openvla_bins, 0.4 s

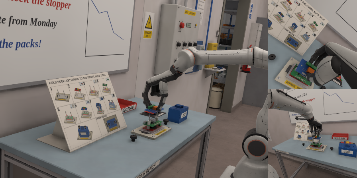R 101 82 1485, -10 97 21, -85 -20 49, 37, tips 20 39 178, 32 97 178, 5 98 177, -14 57 94, -31 55 85. Base. Camera 513, 10 -97 -21

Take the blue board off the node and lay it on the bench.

128 126 128 128 128 128 42 128 128 128 128 128 128 128 128 128 128 128 128 128 128 128 128 128 128
